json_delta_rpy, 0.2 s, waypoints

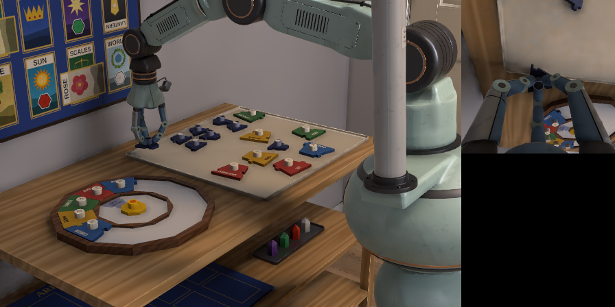R 680 37 70, 1 0 -100, -93 37 -1, 14, tips 0 -14 146, 13 8 146, -14 8 146. Base. Camera -551 1220 707, 58 -72 -37, -78 -63 -1

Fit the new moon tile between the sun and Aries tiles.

{"arm": {"position": {"x": -25.3, "y": 47.3, "z": 8.0}, "rotation": {"roll": 0.4, "pitch": 0.6, "yaw": 0.5}, "grip": 0.00, "thumb": {"thumb_x": 0.0, "thumb_y": 11.6, "thumb_z": -5.4}, "index": {"index_x": -15.7, "index_y": -9.5, "index_z": -8.4}, "middle": {"middle_x": 14.5, "middle_y": -8.7, "middle_z": -8.1}}, "base": {"forward": -0.3, "left": 0.1, "turn_left": 0.0}}
